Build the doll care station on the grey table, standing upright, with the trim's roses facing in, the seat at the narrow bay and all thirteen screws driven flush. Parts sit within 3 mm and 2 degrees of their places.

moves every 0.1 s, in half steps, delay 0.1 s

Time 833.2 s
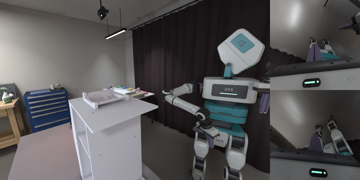C512 R624638416536593508479500598000e562563474 L686574407499600504403498525002e753523374

B519500522
R500500497 B529501536
B539502548
B546503558
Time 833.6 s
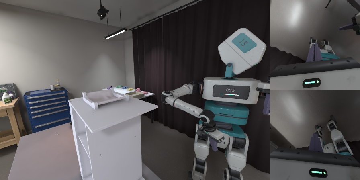C512 R625638402535593510471500596000e558563451 L687574399499600504401498517002e758523371

R500502497 B552503565
L501500499 B556504571
B559504574
R503500500 B559504574
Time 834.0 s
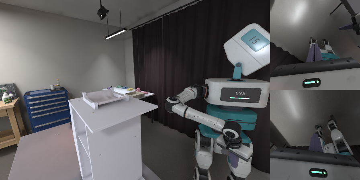C512 R631638374533593517454500589000e556563415 L693574382498600504400498499002e767523367

B556504571
L501500502 B552504566
B547503558
B539502549
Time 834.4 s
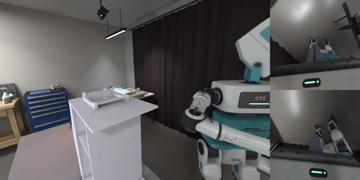C512 R646638342528593524436500577000e564563365 L705574362497600504403498478002e780523364

B530501538
B520500526
R499498503 B509500512
R496500501 L496500501
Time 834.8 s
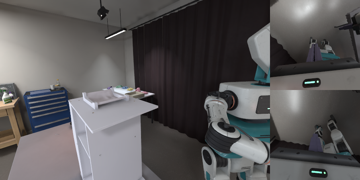C512 R658638324525593527427500568000e574563337 L714574352497600503406498465002e788523364

hold
hold
hold
hold
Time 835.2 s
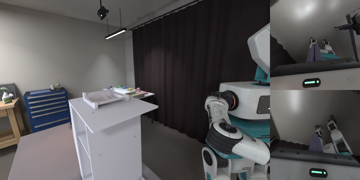C512 R658638325525593527427500568000e573563338 L713574353497600503406498466002e788523364

hold
hold
E492500
E474501
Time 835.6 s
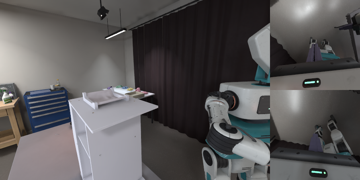C512 R658638325525593527427500568000e573563338 L713574353497600503406498466002e788523364

E449501
E421501
E395501
E371501
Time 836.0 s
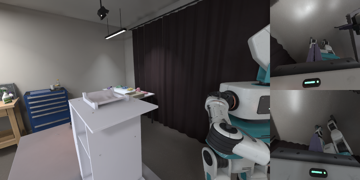C512 R658638325525593527427500568000e573563338 L713574353497600503406498466002e788523364

E353501
E339501
E332502
E330502
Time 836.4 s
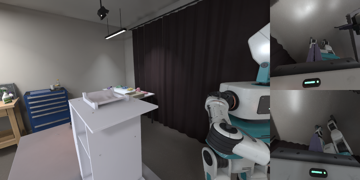C512 R658638325525593527427500568000e573563338 L713574353497600503406498466002e788523364

E335502
E345501
E362501
E384501
